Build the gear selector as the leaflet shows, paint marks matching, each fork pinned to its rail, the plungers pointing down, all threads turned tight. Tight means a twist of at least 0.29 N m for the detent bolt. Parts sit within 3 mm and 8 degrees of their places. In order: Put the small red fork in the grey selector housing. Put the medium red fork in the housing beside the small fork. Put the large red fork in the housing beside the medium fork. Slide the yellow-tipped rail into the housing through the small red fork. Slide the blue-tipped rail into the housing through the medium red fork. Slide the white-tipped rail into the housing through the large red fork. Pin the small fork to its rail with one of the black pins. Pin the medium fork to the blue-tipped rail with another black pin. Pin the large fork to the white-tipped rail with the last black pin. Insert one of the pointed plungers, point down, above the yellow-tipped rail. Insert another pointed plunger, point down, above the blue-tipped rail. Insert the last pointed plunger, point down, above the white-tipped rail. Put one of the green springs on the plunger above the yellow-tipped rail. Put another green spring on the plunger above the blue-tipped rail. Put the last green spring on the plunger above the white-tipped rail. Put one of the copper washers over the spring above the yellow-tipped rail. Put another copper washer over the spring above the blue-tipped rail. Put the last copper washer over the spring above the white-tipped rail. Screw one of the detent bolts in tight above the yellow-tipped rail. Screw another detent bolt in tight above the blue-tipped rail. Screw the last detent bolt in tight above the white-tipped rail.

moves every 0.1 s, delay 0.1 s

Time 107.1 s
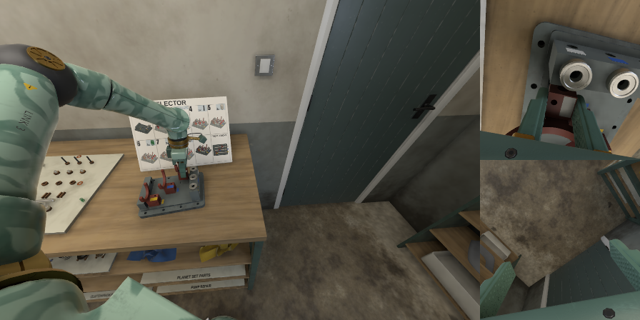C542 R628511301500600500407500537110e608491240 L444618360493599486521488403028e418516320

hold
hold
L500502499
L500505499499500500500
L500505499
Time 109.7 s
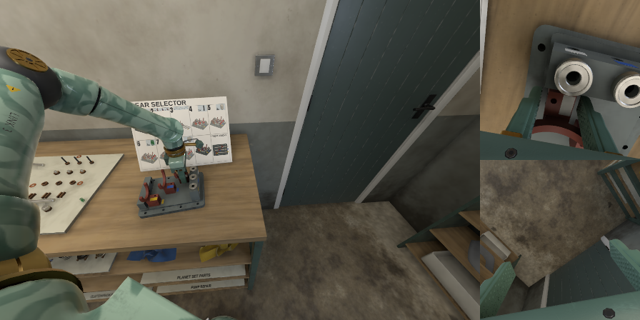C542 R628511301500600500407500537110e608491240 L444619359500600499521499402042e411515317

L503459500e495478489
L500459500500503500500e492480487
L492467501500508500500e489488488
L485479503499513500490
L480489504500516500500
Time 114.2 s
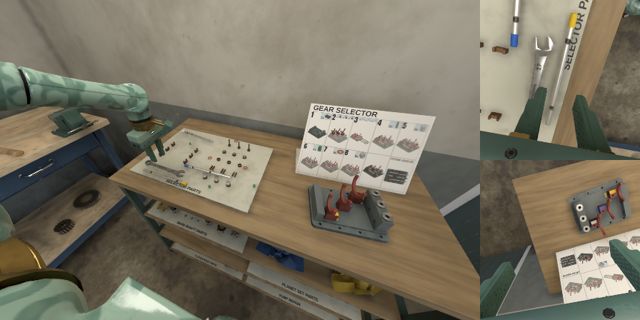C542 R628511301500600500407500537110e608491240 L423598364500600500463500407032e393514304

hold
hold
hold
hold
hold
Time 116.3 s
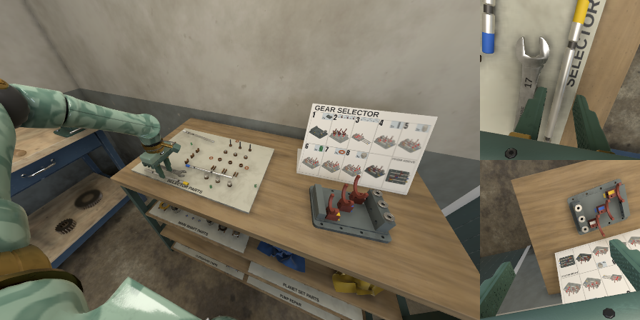C542 R628511301500600500407500537110e608491240 L424623364500600499463499407032e399524313

L500510499
L500503499
hold
hold
L500501499500500500468
hold
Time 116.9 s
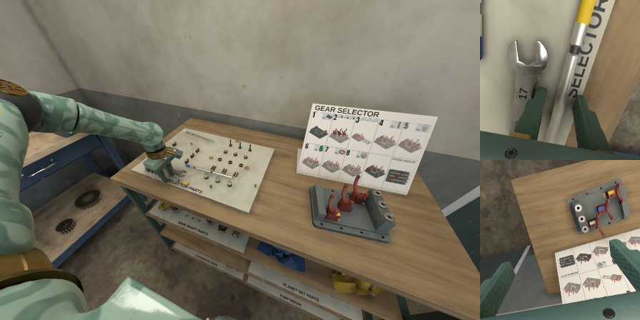C542 R628511301500600500407500537110e608491240 L424627364500600500463500407032e400525313

hold
L500501500500500500513
hold
hold
hold
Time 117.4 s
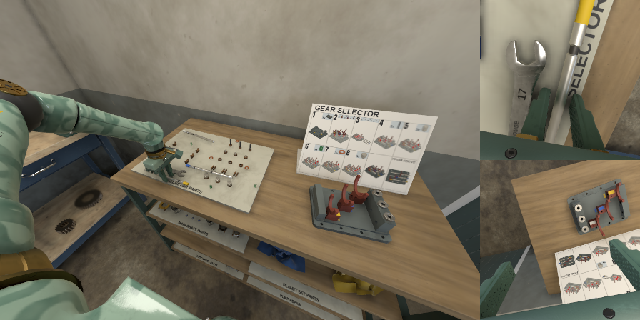C542 R628511301500600500407500537110e608491240 L424627364500600500463500407024e400525313

hold
L500499500500500500508
hold
L500495499
L499485499
L499477499
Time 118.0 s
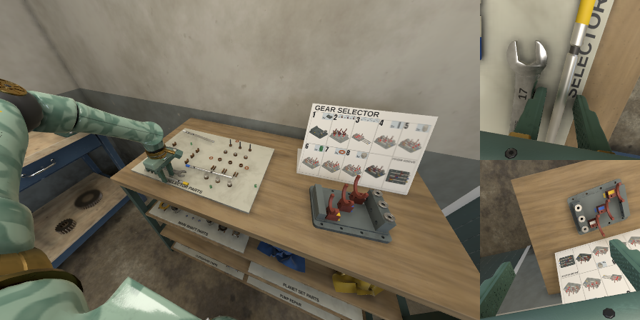C542 R628511301500600500407500537110e608491240 L424625364500600500463500407032e399524312

L500474499
L500479499
L500489500
hold
hold
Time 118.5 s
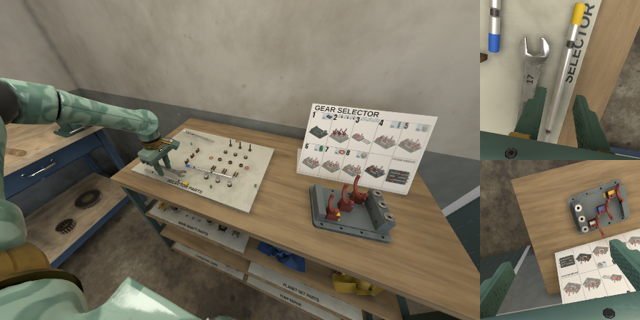C542 R628511301500600500407500537110e608491240 L424616364500600500463500407032e397520310

hold
L499513499
L498525500
L499527501
L500520501
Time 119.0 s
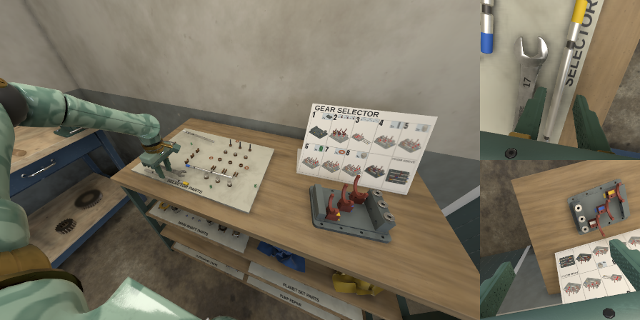C542 R628511301500600500407500537110e608491240 L423623364500600499463499407032e399524313

L500510499
hold
hold
L500500500
L500500500500500500468
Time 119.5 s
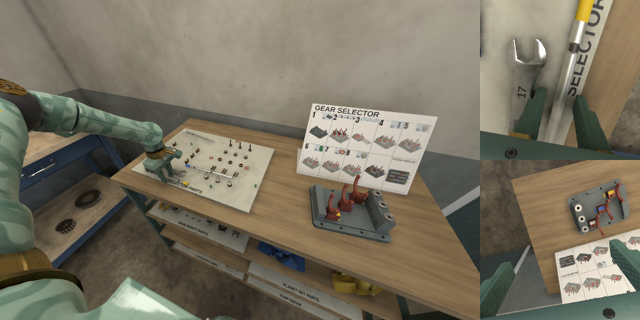C542 R628511301500600500407500537110e608491240 L423627364500600500463500407032e400525313

hold
hold
hold
hold
hold
L500493500
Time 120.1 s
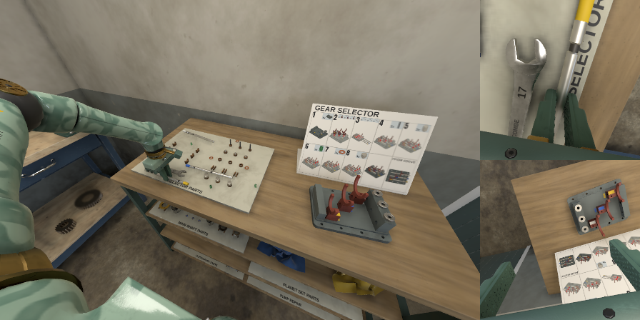C542 R628511301500600500407500537110e608491240 L423627364500600500463500407011e400525313

L500487500
L500480499
L499475498
L500464499
L502455498500499500500e491483488
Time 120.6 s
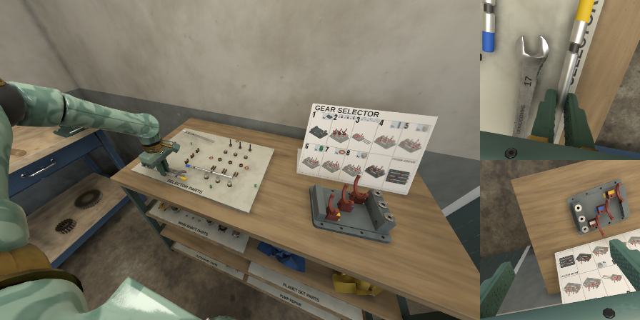C542 R628511301500600500407500537110e608491240 L423615364500600500463500407011e397519310

L514456496500494500500
L526464492500490500500
L537476490499486500500
L543487489499483500500
L545492488500482500500
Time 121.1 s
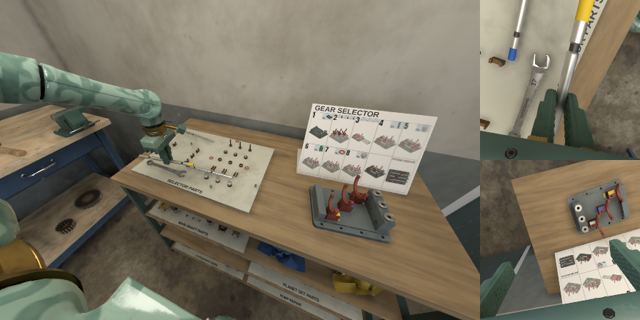C542 R628511301500600500407500537110e608491240 L438600360500600500483500401011e402508309

L543492488500483500500
L537492489500486500500e523487506
L528494491500489499500e518492505
L515497495500494499500
hold
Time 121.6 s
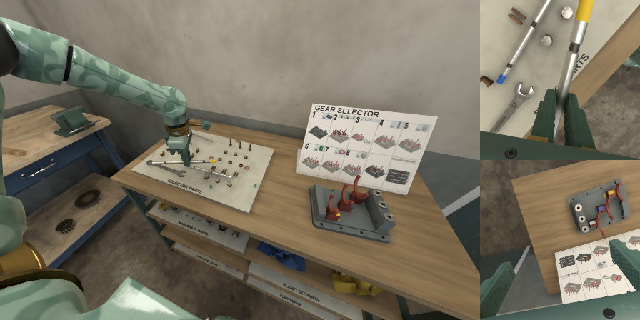C542 R628511301500600500407500537110e607491240 L454597355500600500506500400011e413501311

hold
L500499500
hold
B500497499
B501491497
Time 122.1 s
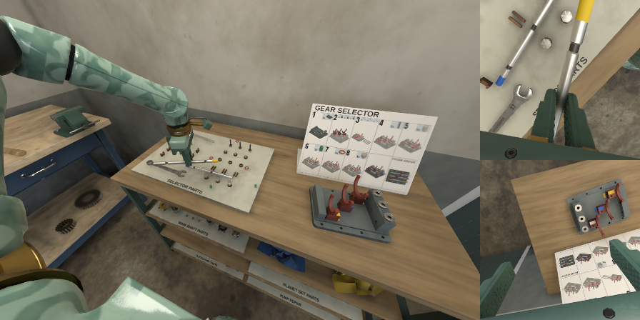C542 R628511301500600500407500537110e608491240 L455597356501600499506499400011e413501312

B502484495
B503478494
B504472492
B504466490
B504461488
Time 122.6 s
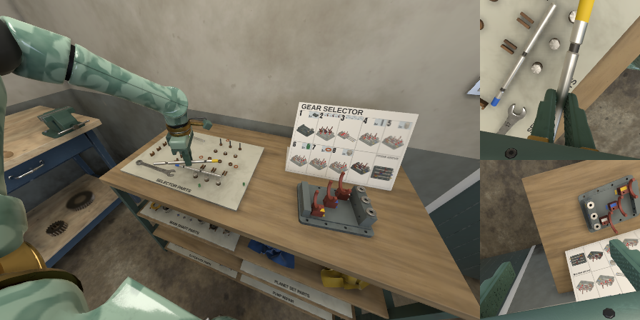C542 R628511301500600500407500537110e608491240 L455597355501600499506499400011e414501311

B505455486
B506450484
B506446483
B507442483
B507438482
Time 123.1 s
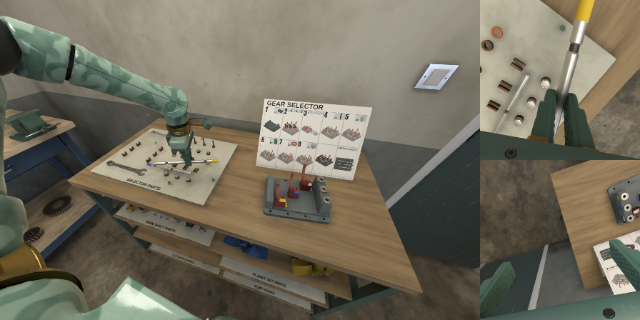C542 R628511301500600500407500537110e608491240 L455597356501600499506499400011e414501311

B507436480
B507434480
B508432480
B508432479
B507432479
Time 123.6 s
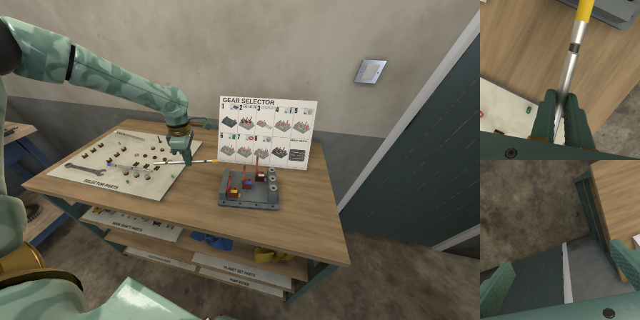C542 R628511301500600500407500537110e608491240 L455597356500600499506499400011e414501311

B507433480
B507434480
B507436480
B507438481
B507441482
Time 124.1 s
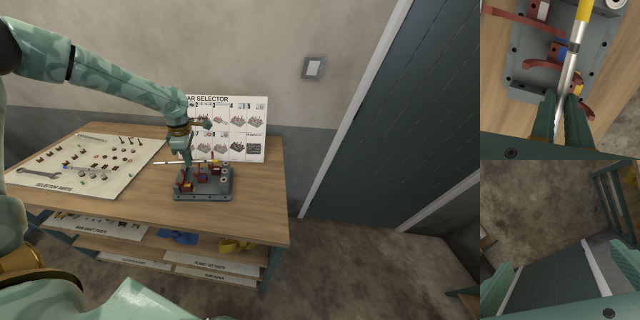C542 R628511301500600500407500537110e604491242 L455597356500600500506499400011e409501312

B506445483
B506449484
B505454486
B505459488
B504465489
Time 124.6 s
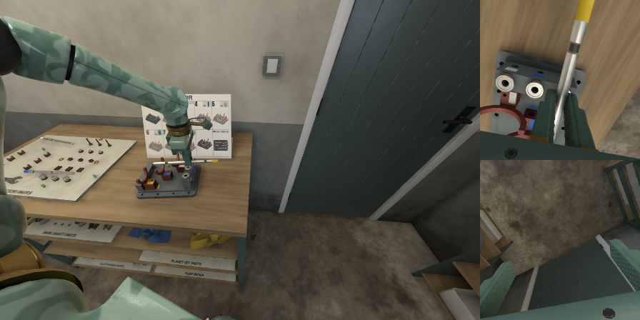C542 R628511301500600500407500537110e607491240 L455597356500600500506500400011e413501312

B504471491
B503476493
B502483495
B501490497
hold
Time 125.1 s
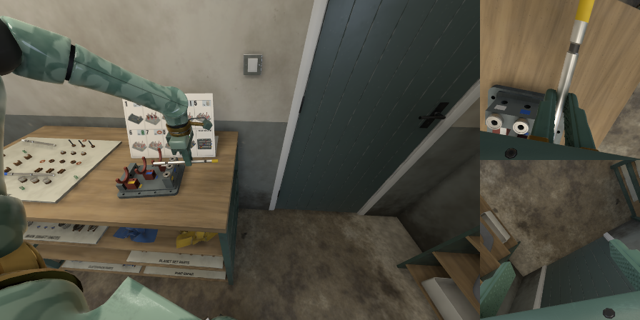C542 R628511301500600500407500537110e607491241 L454597356500600500506500400011e413501312

hold
hold
hold
hold
hold
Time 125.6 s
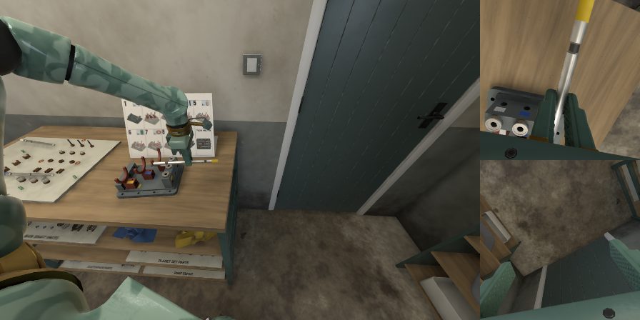C542 R628511301500600500407500537110e608491240 L455597356500600500506499400011e413501312

hold
L497500501500499500500
L496501502
hold
hold
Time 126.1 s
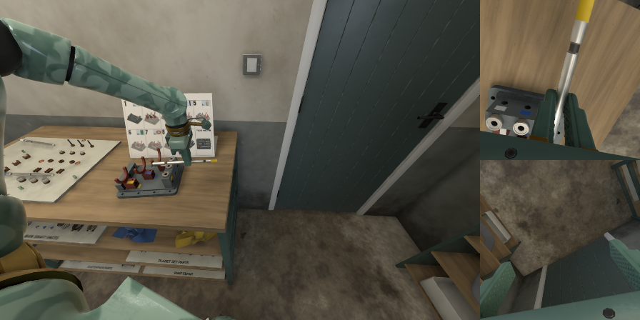C542 R628511301500600500407500537110e608491240 L454598356500600499507499400011e413502312

hold
L512505500
L525512502e518509513
L532520503499499501500e523517518
L532526503
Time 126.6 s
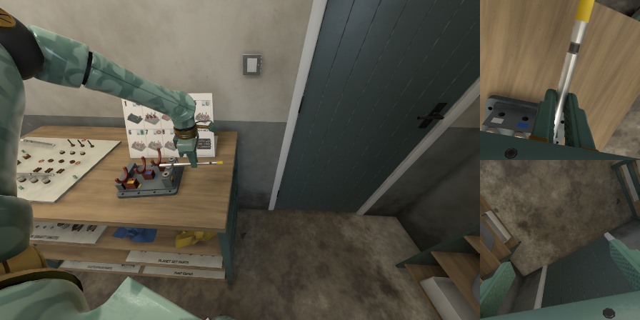C542 R628511301500600500407500537110e608491240 L462603357500600498507498400011e420505317

L523532501
L512535500
L501534500501500499500
L494529499
L490517499
